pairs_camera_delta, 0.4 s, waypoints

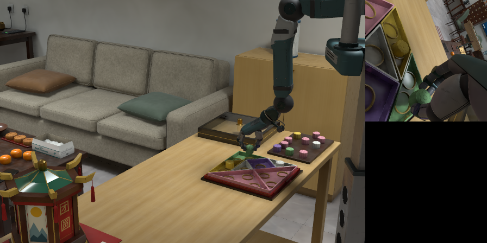R 270 104 2023, 1 83 55, -99 -6 10, 25, tips 16 26 124, 21 67 125, 4 67 125. Base. Camera 834, 1 -94 -33

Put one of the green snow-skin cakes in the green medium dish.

position x=+2 y=+18 z=+4 rotation rx=+0.0 ry=+0.6 rz=+0.3 grip=-1 thumb thumb_x=+0 thumb_y=+0 thumb_z=+0 index index_x=+0 index_y=+0 index_z=+0 middle middle_x=+0 middle_y=+0 middle_z=+0 | base forward=+0 left=+0 turn_left=+0.0
